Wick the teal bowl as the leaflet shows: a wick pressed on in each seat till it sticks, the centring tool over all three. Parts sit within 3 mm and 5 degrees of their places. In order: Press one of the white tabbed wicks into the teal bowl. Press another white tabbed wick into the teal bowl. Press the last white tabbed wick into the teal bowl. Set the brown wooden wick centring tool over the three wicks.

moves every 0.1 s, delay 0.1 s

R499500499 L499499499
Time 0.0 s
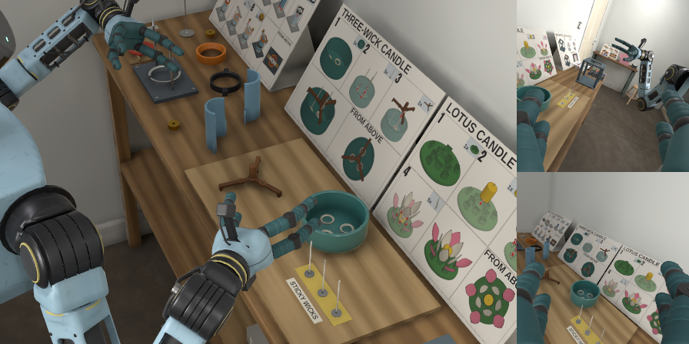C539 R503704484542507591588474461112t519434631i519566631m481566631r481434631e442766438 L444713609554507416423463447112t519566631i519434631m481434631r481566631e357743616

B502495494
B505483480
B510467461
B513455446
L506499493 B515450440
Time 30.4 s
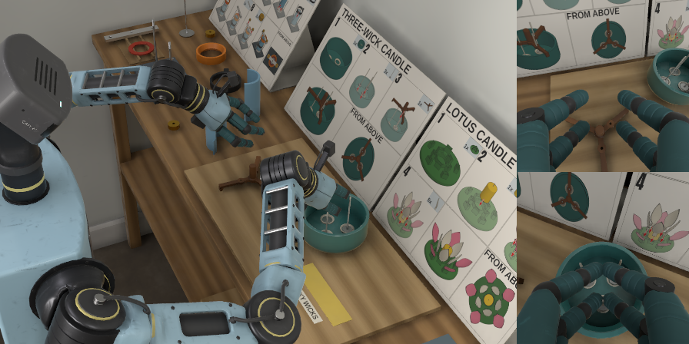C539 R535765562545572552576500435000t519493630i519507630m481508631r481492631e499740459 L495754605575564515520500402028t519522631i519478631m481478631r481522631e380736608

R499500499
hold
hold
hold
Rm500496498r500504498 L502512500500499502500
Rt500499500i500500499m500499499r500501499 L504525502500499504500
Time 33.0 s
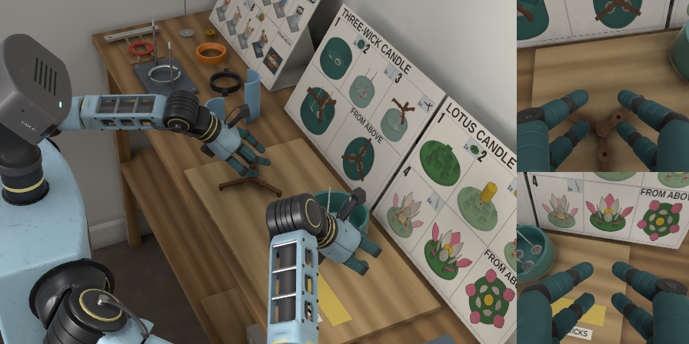C539 R544749510557572540558500418017t519483631i519517631m481517631r481483631e502738417 L498776607569570516523500403028t519522631i519478631m481478631r481522631e384745605

hold
hold
Lt500495500i500505500m500505500r500495500
hold
L499499500t500495500i500505500m500505500r500495500
Lt500495500i500505500m500505500r500495500
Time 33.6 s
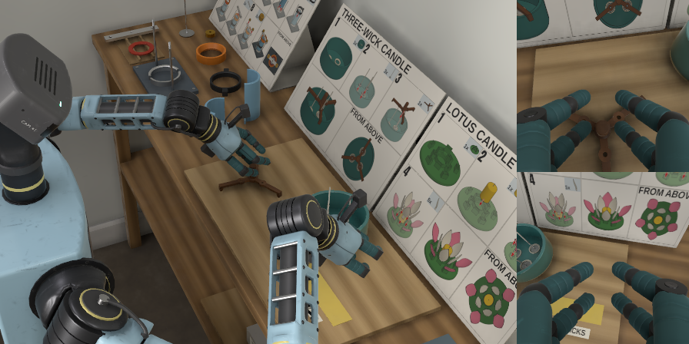C539 R544749509557572540558500418017t519483631i519517631m481517631r481483631e502738417 L498776607569570516523500403021t519519631i519481631m481481631r481519631e384745605

Lt500495500i500505500m500505500r500495500
Lt500495500i500505500m500505500r500495500
Lt500495500i500505500m500502500r500499500
Lt500495500i500505500m500500499
Lt500495500i500505500m500500499r500500499
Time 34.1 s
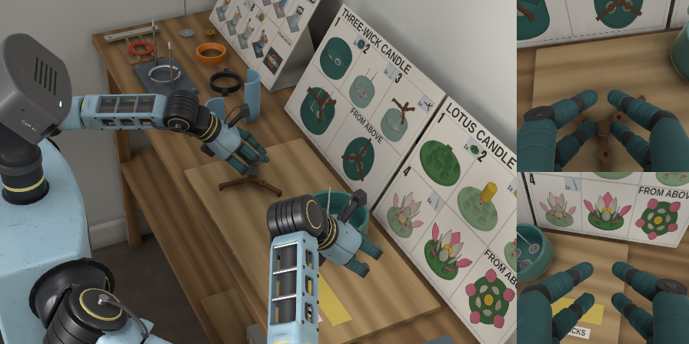C539 R544749509557572540558500418017t519483631i519517631m481517631r481483631e502738417 L498776607569570516523500403007t519511631i519488631m481485632r481515632e384745605

Lt500495500i500505500
Lt500496500i500505500
Lt500495497i500508496m500510497r500490497
Lt500493496i500511494m500513495r500486495
Lt500499499i500503498m500505499r500495499
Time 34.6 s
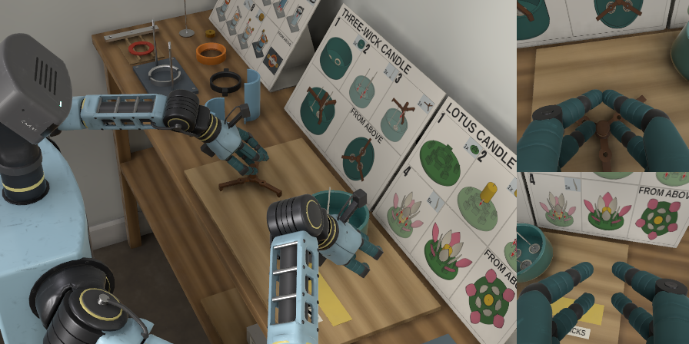C539 R544749509557572540558500418017t519483631i519517631m481517631r481483631e502738417 L498776607569570516523500403000t519506631i519493632m481486631r481515631e384745605

Lt500499499
Lt500500499
Lt500499499r500495498
hold
hold
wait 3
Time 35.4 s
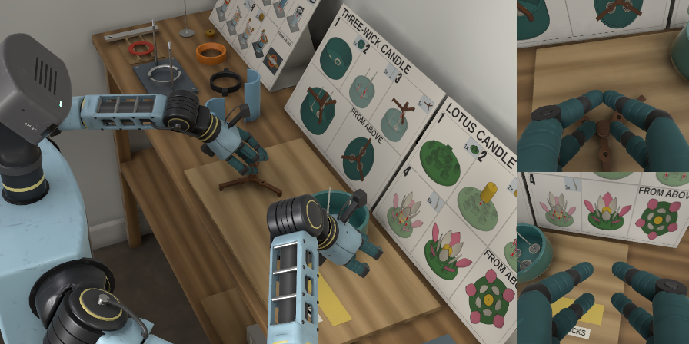C539 R544749509557572540558500418017t519483631i519517631m481517631r481483631e502738417 L498776607569570516523500403000t519507630i519493631m481486631r481514631e384745605

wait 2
L502483496500499500500
L505467493500498500500
L512450486500495500500
L518441480500492500500
L523436475500489500500
L526436471501487500500
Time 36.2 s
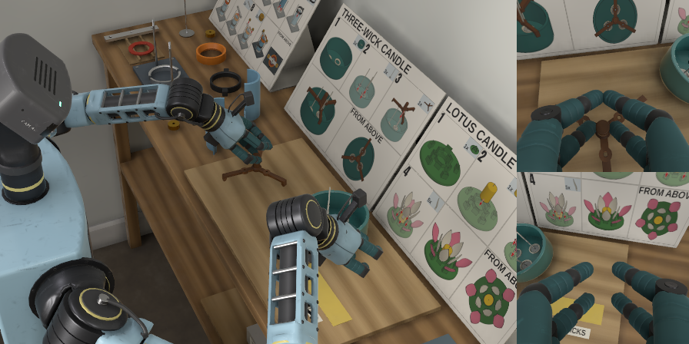C539 R544749509557572540558500418017t519483631i519517631m481517631r481483631e502738417 L501765604568570519527500404000t519507630i519493631m481486631r481514631e390745605

L533447465501484500500
L540462457500481500500
L547477450500479500500e585486474
L551488445500477500500e582474471
L552495443501476499500e578463467
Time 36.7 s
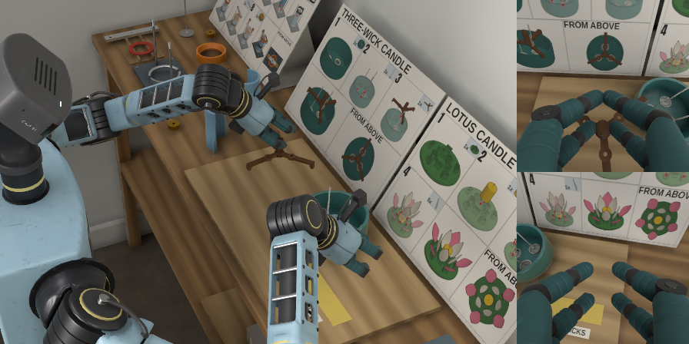C539 R544749509557572540558500418017t519483631i519517631m481517631r481483631e502738417 L514747591562571532547499412000t519507630i519493631m481486631r481514631e418745600

L551499444501476499500e573459460
L543504453502481499500e558463462
L533509463501487499500e541472468
L520509478501493499500e523483480
L509507489
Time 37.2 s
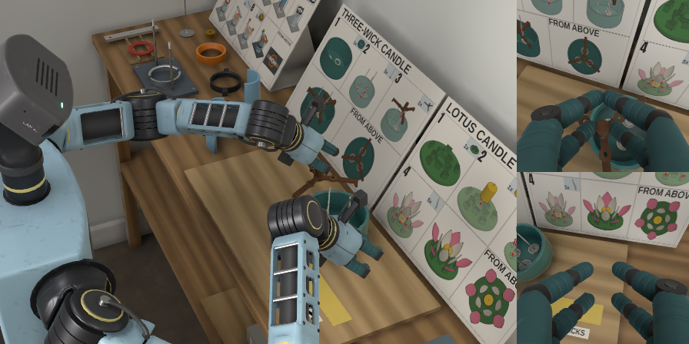C539 R544750509557572540558500418017t519483631i519517631m481517631r481483631e502738417 L532747572550571549569501428000t519507630i519493631m481486631r481514631e444732586

hold
L500502499
hold
hold
hold
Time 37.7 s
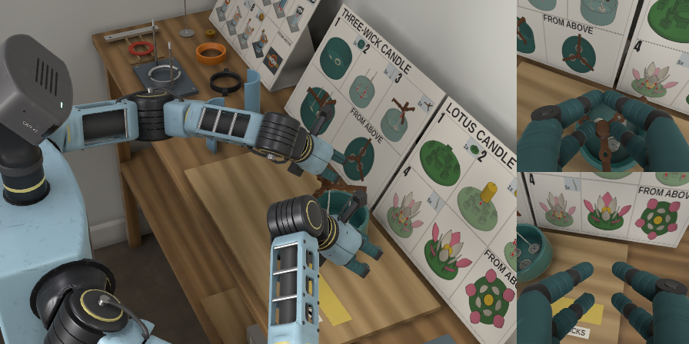C539 R544749509557572540558500418017t519483631i519517631m481517631r481483631e502738417 L534749569550570551571500430000t519507630i519493631m481486631r481514631e446730584

L503505510500499500500e499495503
L507509519500498500500e499492504
L507512519e499490505
L504511513e499493504
L501509506e500493503
L499506502e500495502
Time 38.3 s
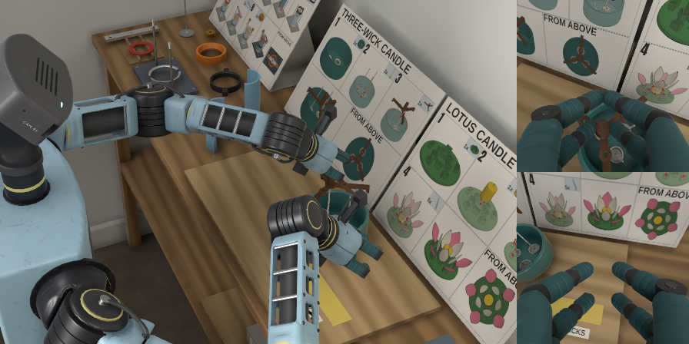C539 R544750509557572540558500418017t519483631i519517631m481517631r481483631e502738417 L536752574549570552572501431000t519507630i519493631m481486631r481514631e446728585

L499504501
hold
hold
hold
hold
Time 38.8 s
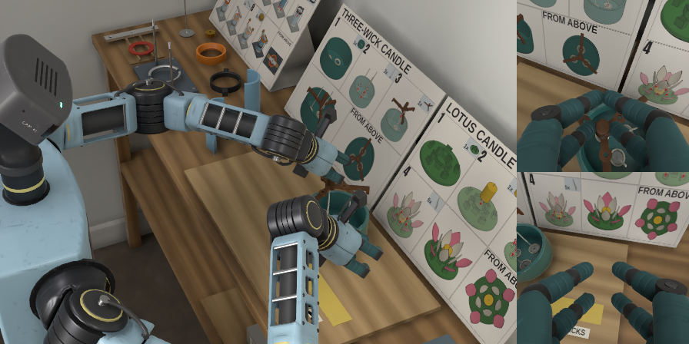C539 R544749509557572540558500418017t519483631i519517631m481517631r481483631e502738417 L537754574549570552572501431000t519507630i519493631m481486631r481514631e445726586

hold
L499497500
L500493499e503491499
L508490493e510486491
L517489486m500505498e518483481
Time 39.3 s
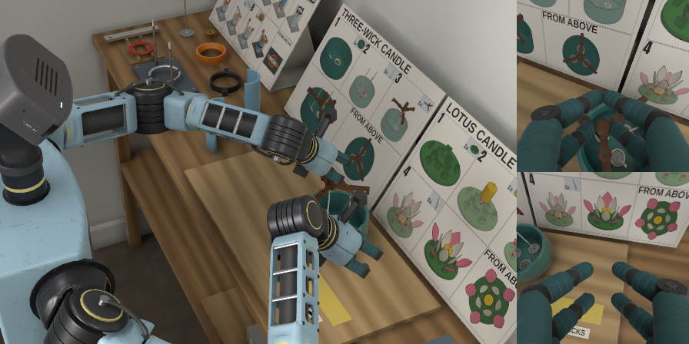C539 R544750509557572540558500418017t519483631i519517631m481517631r481483631e502738417 L537753574549570552572501431000t519507630i519493631m481486631r481514631e446725586

L525493480
L527497478500500500500
L520502483
L512506490
L504507496
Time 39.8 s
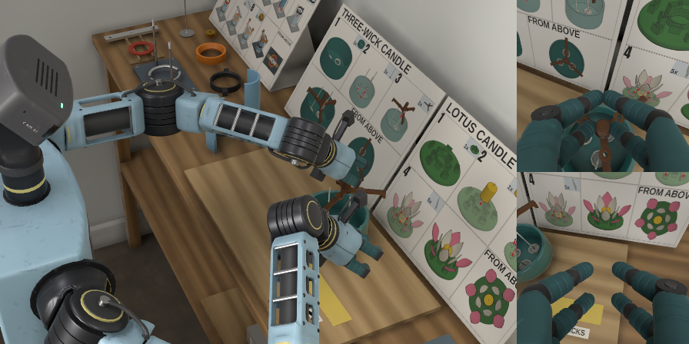C539 R544750509557572540558500418017t519483631i519517631m481517631r481483631e502738417 L545752568548571552573501431000t519507630i519493631m481486631r481514631e452721577

L500507499
hold
hold
hold
hold
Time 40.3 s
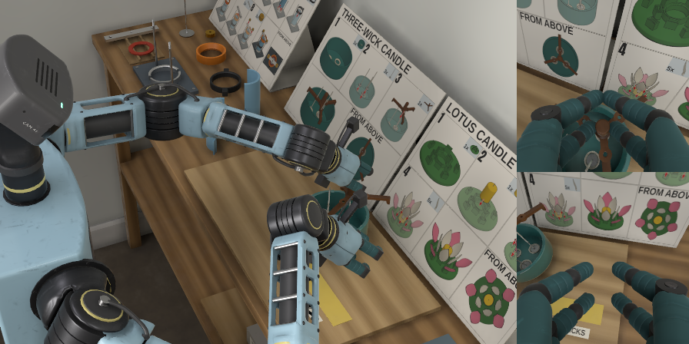C539 R544749509557572540558500418017t519483631i519517631m481517631r481483631e502738417 L546754567548571552573501431000t519507630i519493631m481486631r481514631e453722576

hold
L499501501
L499501502
hold
hold
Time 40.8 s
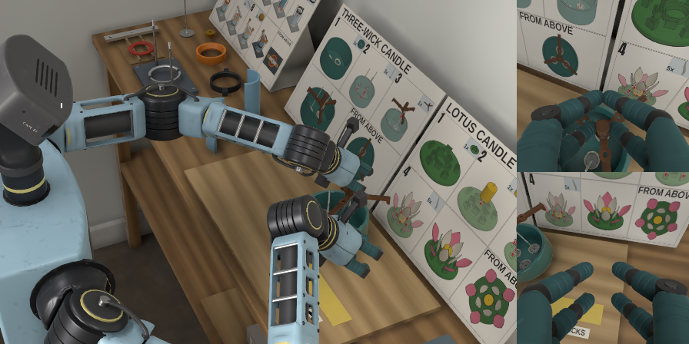C539 R544749509557572540558500418017t519483631i519517631m481517631r481483631e502738417 L546754567548571552572501431000t519507630i519493631m481486631r481514631e453722576

hold
L498496501
L496492500
L488490496
L477489491e494494512
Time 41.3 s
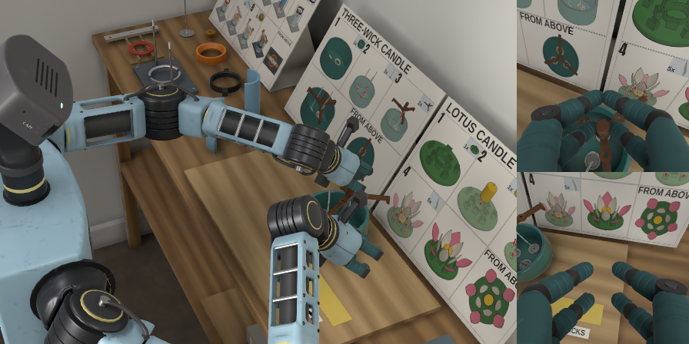C539 R544750509557572540558500418017t519483631i519517631m481517631r481483631e502738417 L546754567548571552572501431000t519507630i519493631m481486631r481514631e452722576

L468493487e491494516
L465498486e491494516
L473504489
L483507494
L493509497
